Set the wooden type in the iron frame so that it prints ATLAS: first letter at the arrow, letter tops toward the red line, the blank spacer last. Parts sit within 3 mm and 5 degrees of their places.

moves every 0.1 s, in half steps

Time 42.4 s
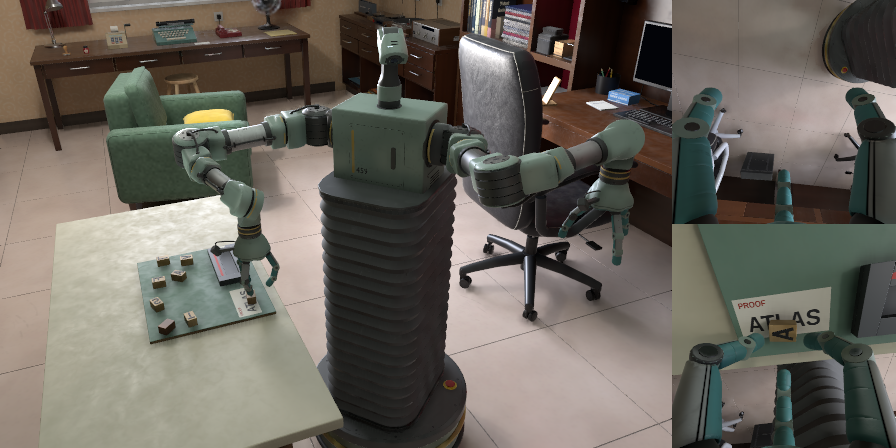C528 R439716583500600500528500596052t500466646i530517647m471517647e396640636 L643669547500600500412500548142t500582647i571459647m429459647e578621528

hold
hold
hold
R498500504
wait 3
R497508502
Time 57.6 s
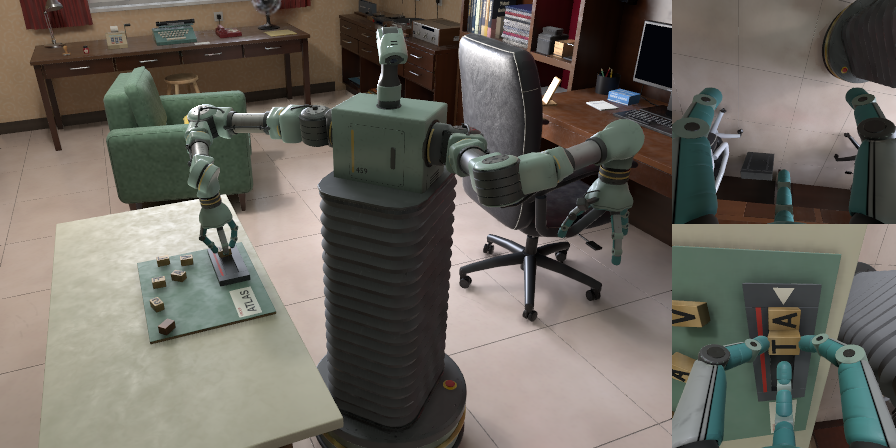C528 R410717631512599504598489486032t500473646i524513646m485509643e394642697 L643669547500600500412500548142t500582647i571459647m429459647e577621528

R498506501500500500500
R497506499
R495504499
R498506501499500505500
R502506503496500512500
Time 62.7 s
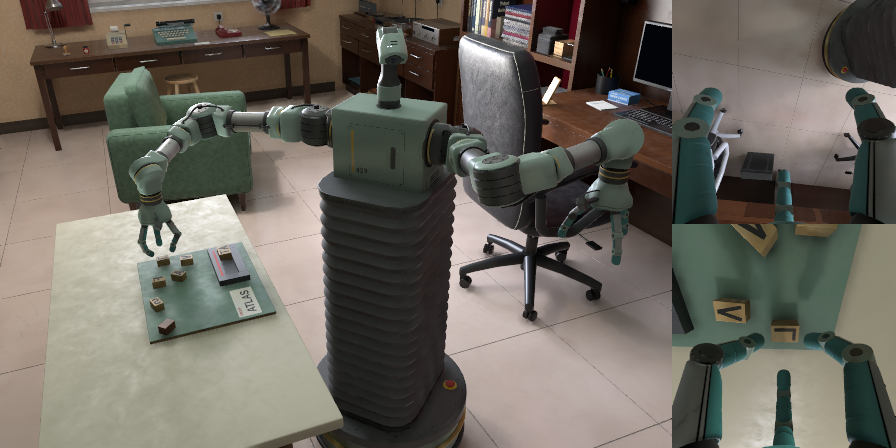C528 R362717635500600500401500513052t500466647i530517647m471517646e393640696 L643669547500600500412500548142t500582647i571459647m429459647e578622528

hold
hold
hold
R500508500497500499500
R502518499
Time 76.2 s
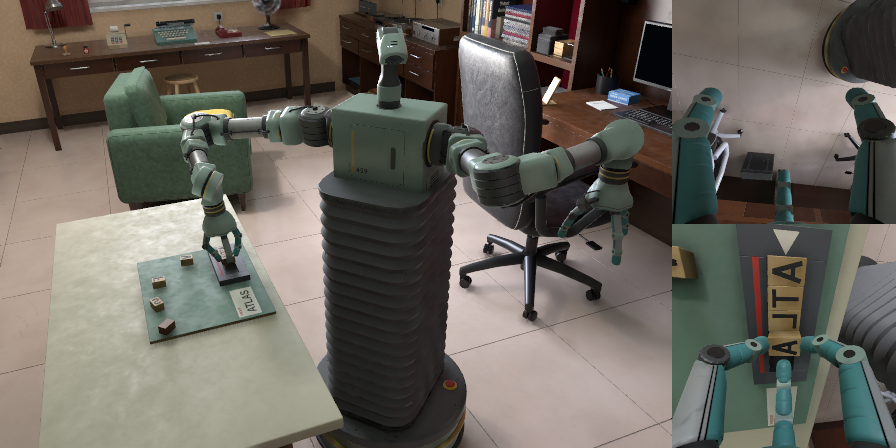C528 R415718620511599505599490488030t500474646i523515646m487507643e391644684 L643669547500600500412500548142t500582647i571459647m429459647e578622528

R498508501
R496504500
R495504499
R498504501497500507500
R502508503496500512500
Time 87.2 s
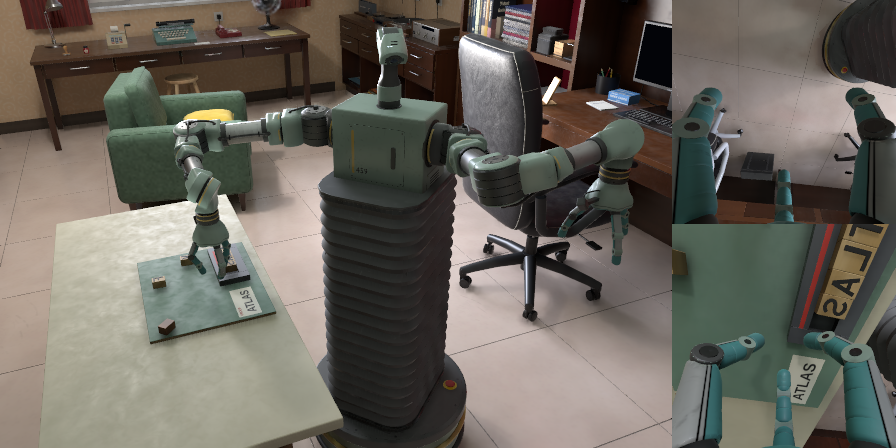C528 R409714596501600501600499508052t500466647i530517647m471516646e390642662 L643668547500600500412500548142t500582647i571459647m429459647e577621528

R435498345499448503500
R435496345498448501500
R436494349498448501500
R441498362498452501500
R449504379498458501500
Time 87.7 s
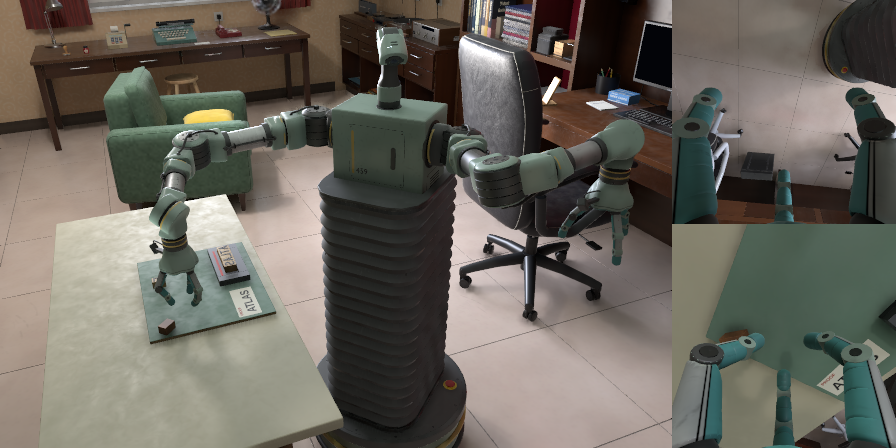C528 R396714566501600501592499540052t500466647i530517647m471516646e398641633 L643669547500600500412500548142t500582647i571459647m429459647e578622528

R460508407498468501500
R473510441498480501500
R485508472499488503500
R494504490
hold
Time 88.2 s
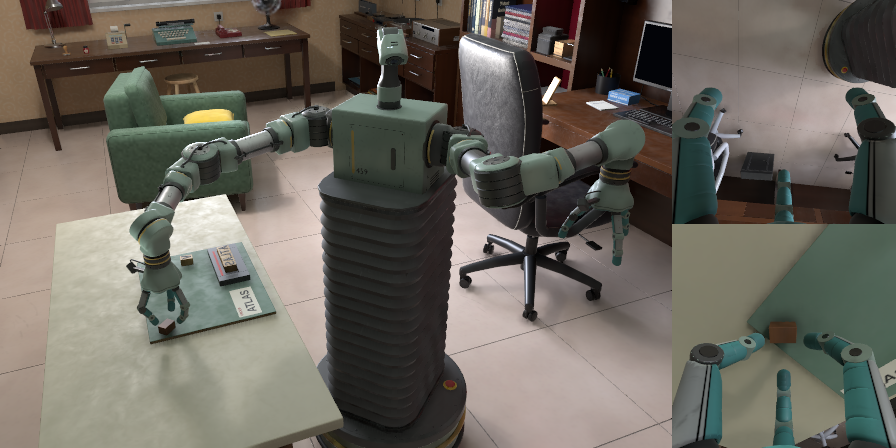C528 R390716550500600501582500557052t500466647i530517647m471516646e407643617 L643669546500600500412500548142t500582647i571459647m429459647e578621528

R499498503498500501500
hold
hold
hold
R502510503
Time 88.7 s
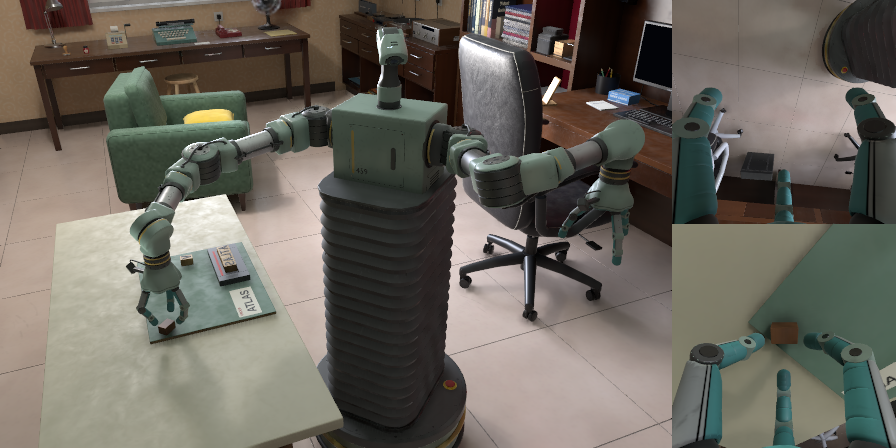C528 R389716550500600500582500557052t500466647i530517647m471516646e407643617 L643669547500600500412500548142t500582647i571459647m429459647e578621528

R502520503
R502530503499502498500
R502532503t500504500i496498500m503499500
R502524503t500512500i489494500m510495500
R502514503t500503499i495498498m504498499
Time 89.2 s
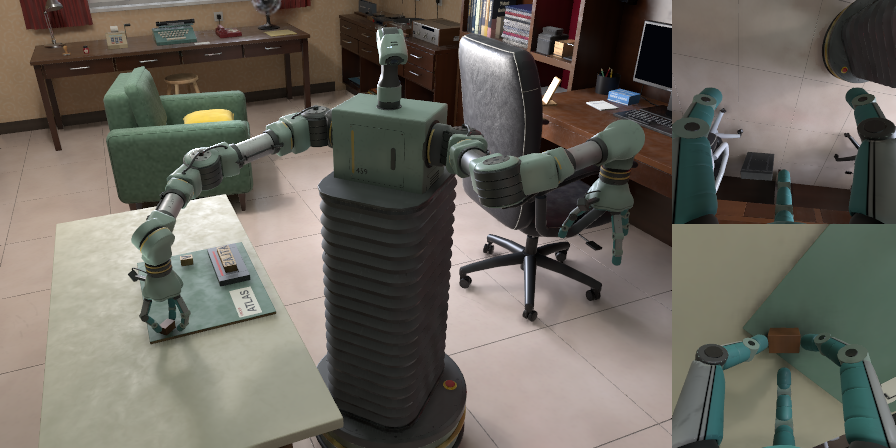C528 R390722550500600500583500556041t500472647i525515647m476514646e407647617 L643669546500600500412500548142t500582647i571459647m429459647e578622528

Rt500502500i498499500m501499500
Rt500499499m503498500
Ri501500500m503498501
R500496504
R504488510500502500500i498498499m501500500
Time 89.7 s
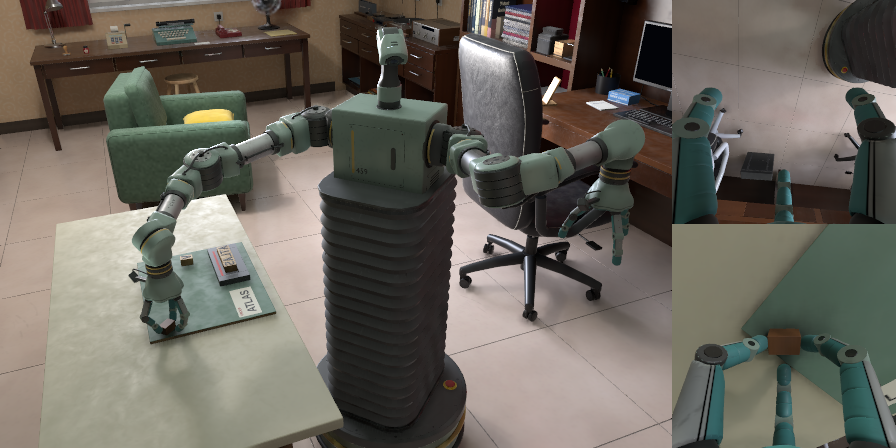C528 R390723550500600500583500556039t500471646i525515647m479512647e407648617 L643669547500600500412500548142t500582647i571459647m429459647e578622528

R510478520500506500500t500504499i494496498m504498498
R523466545500516500500t500507498i489493496m508496496
R536456574500526500500t500508498
R551452602500538500500t500508498i492493497m506497498
R562454624500544500500
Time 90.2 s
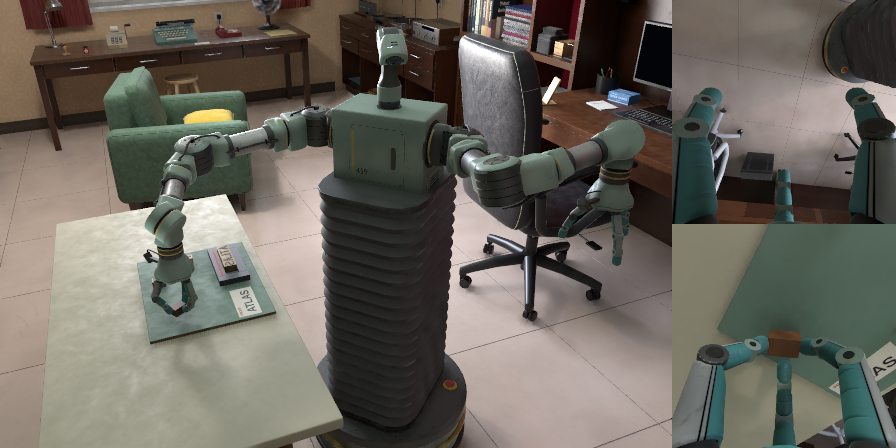C528 R396716562500600500591500542030t500473646i520516646m487508643e399643629 L643669547500600500412500548142t500582647i571459647m429459647e578621528

R572466641500550500500i495491498
R579480651502554499500m500499500
R581490655501558497500
R581498655501558497500i494490497
R575502642501554497500
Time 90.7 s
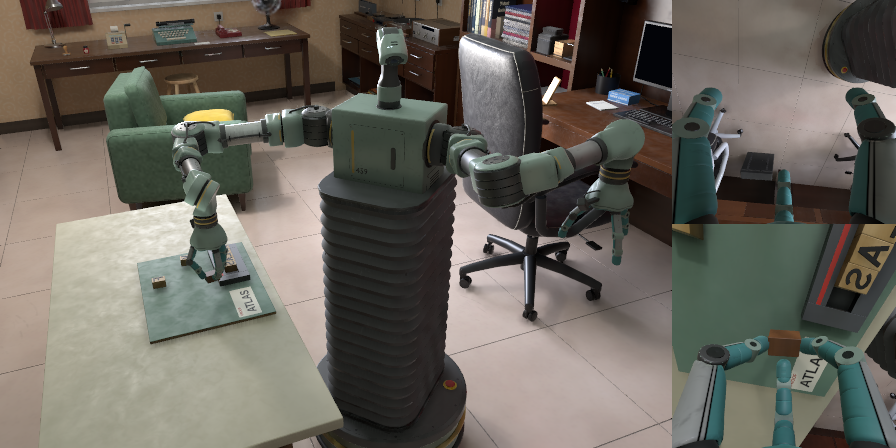C528 R412712593500600499600501504029t500473646i521515646m487507643e391641657 L643669547500600500412500548142t500582647i571459647m429459647e578622528

R565506625502546499500
R548508590502534499500
R530508557502520499500i495490497
R515506528502510499500
hold
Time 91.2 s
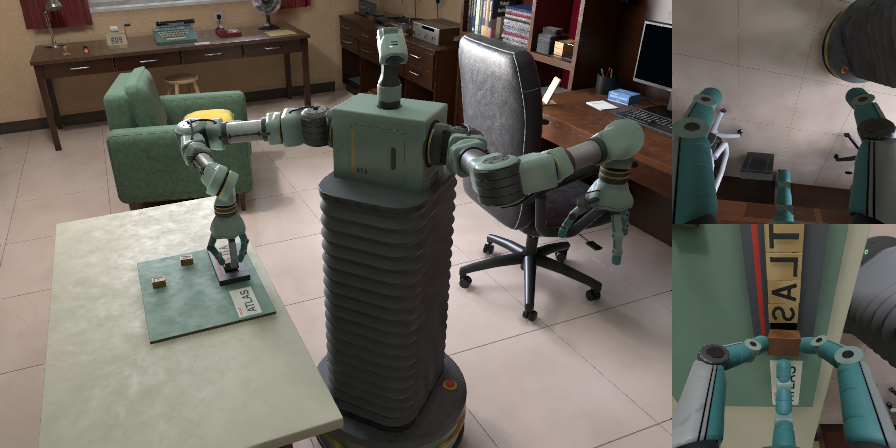C528 R420714608500600500599500485029t500473646i522515646m487507643e390644671 L643669547500600500412500548142t500582647i571459647m429459647e578622528

hold
hold
hold
Ri495489497
hold
hold
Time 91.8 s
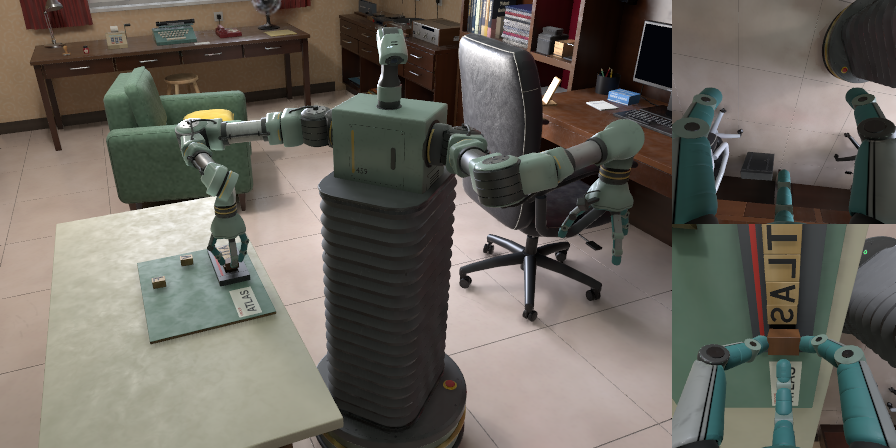C528 R420714608500600500599500484030t500473646i523514647m487507643e390644671 L643669547500600500412500548142t500582647i571459647m429459647e578622528

R501500502501500497500
R499504503502498492500
R497508502503496486500
R493510504504494484500
R493510504504494484500
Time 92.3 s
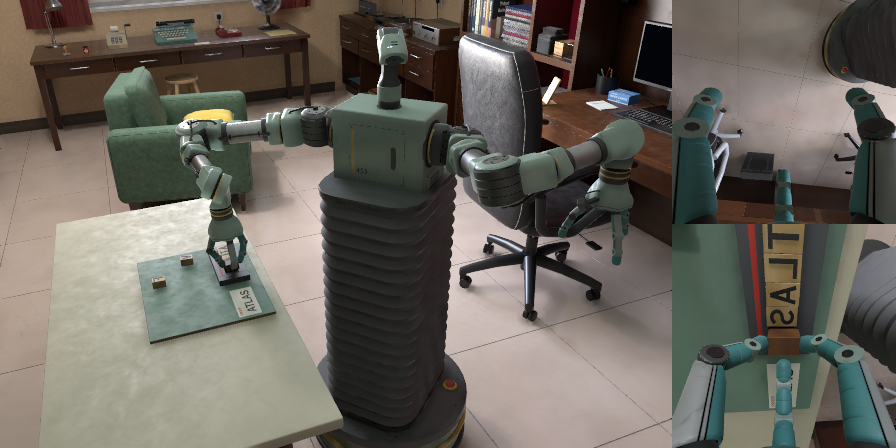C528 R419716608507600502599493487030t500473646i523513647m487507643e390645672 L643669547500600500412500548142t500582647i571459647m429459647e578622528

R494510506
R497510507501498495500
R499510505
R499508503
R496506500
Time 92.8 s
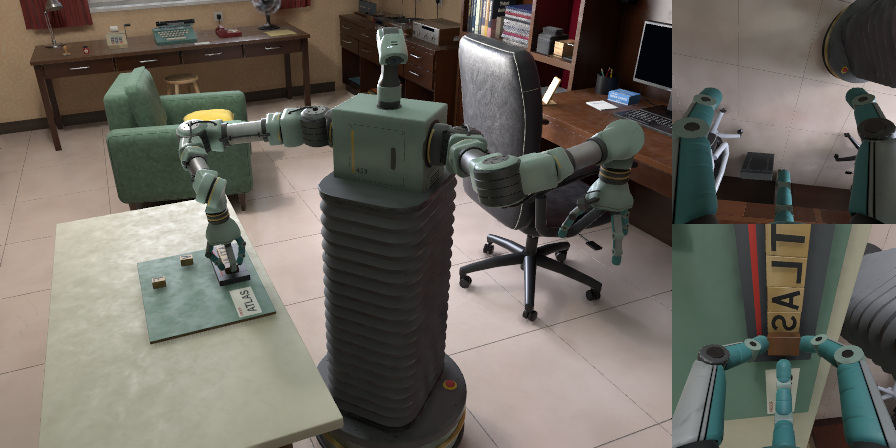C528 R419718609511599504599489488030t500473646i523514647m487507643e390646672 L643669547500600500412500548142t500582647i571459647m429459647e578622528

R495504499
R498504501499500505500
R502506503496500512500
R508508505493500519500
R508508505491500520500
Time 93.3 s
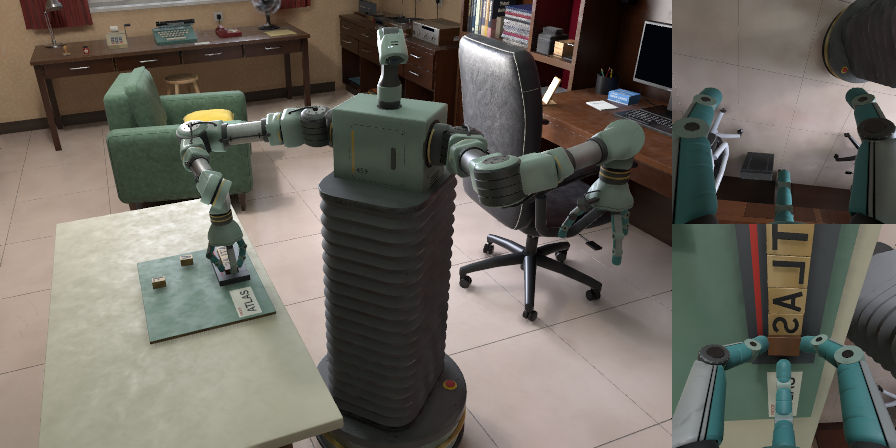C528 R419720609504600501599496488030t500473646i523514647m487507643e390646672 L643669547500600500412500548142t500582647i571459647m429459647e578622528

R507506503
hold
hold
hold
Rt500505498i495493497
R500498504t500501499i499498499
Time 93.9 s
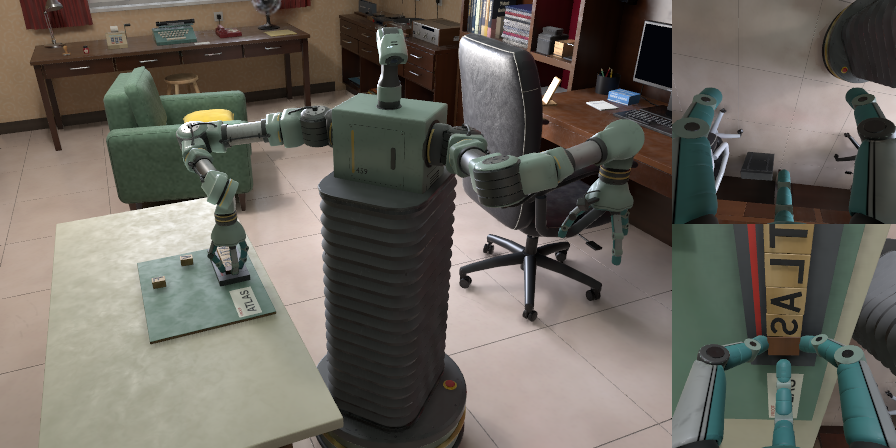C528 R419721609500600499599500488030t500472646i523514647m487507643e390647672 L643669547500600500412500548142t500582647i571459647m429459647e578622528

Rt500499500i501500500m499500500
Rt500498500i502501500m498501500
Rt500497500i503501500m496502500
R501496502t500496500i505502500m494503501
R501488502t500492500i508504500m487508502
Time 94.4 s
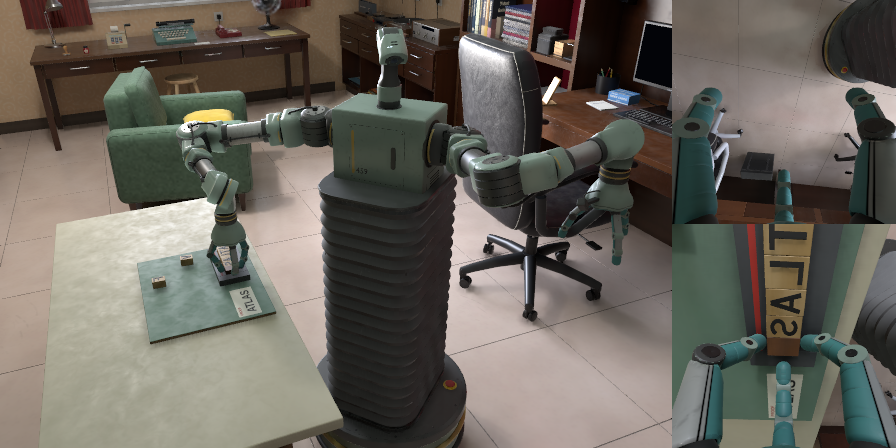C528 R419721609500600499599500488039t500468646i527516647m483509643e390647672 L643669547500600500412500548142t500582647i571459647m429459647e578622528

R502476499t500497500i504502500m489507503
R503458501t500491500i508504500m484510503
R501440502t500485500i513507500m481511502e500470496
R501424502501500502500t500477500i520511500m477514501
R499414503t500482500i517510500m481511500
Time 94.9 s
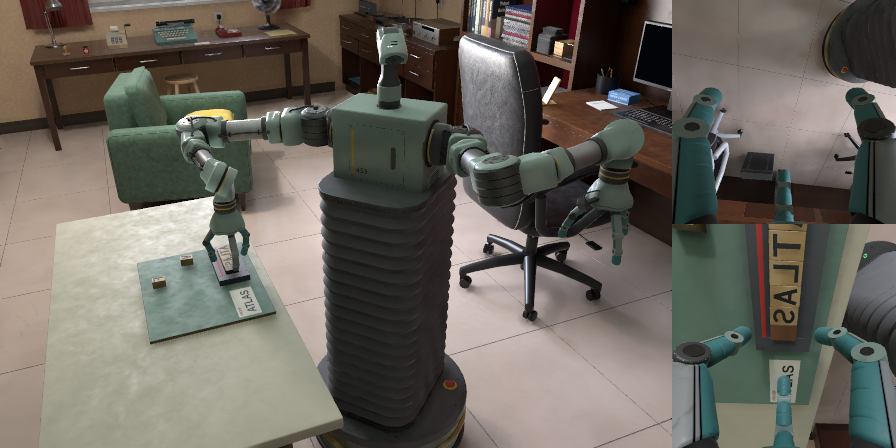C528 R419712609500600499599500488079t500451647i541524647m460523647e390642673 L643669547500600500412500548142t500582647i571459647m429459647e578621528

R501408502
R501408502i505503499
R501412502
R501422502
R501438502
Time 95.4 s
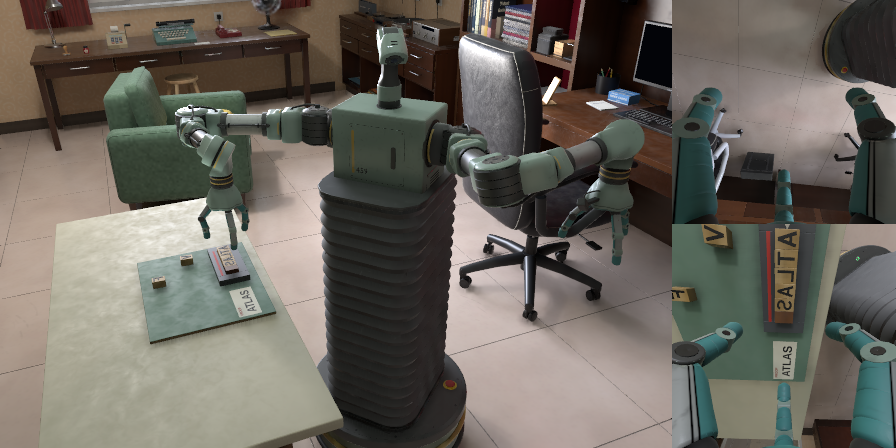C528 R419692609500600500599500488103t500441647i552530647m449530647e390635673 L643669547500600500412500548142t500582647i571459647m429459647e578622528

R501456502
R501474502
hold
hold
hold
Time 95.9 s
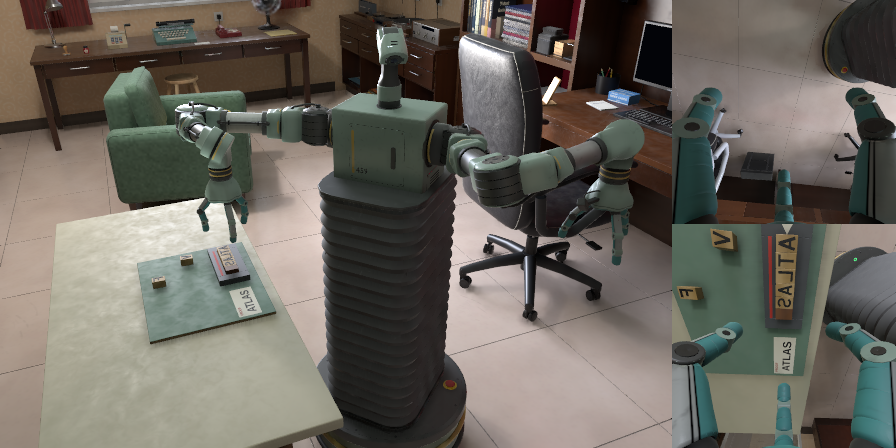C528 R419688609500600500599500488103t500441647i552530646m449530647e390633673 L643669547500600500412500548142t500582647i571459647m429459647e578622528

hold
hold
hold
hold
hold
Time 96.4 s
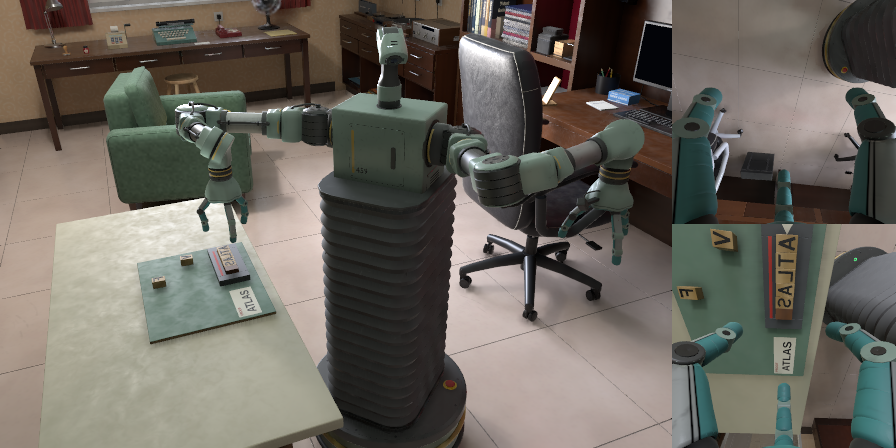C528 R419688609500600500599500488103t500441647i552530646m449530647e390633673 L643669547500600500412500548142t500582647i571459647m429459647e578621528

done
